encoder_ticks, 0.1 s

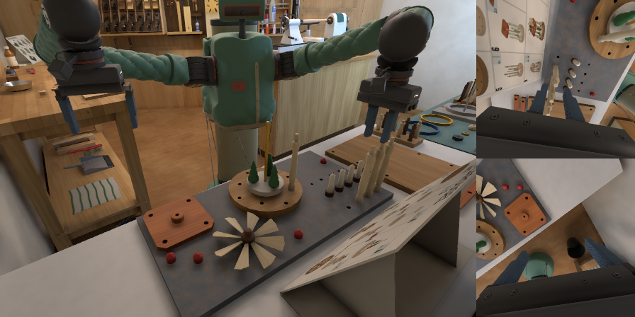R joints 117 58 -100 85 -77 104 -152, 816 -490 1071, 0 0 -100, 0 -100 0, 110. L joints 115 26 -108 75 113 -90 -24, 916 117 1021, 0 0 -100, -93 -36 0, 31. Torso joints 471. Camera 1395 -320 1287, -85 18 -50, 22 98 -2
3375,2704,915,3015,1168,3229,316,110,3360,2347,816,2904,3334,1029,1776,31,471

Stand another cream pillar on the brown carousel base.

3374,2703,915,3014,1168,3229,315,110,3354,2348,816,2907,3329,1034,1778,31,471
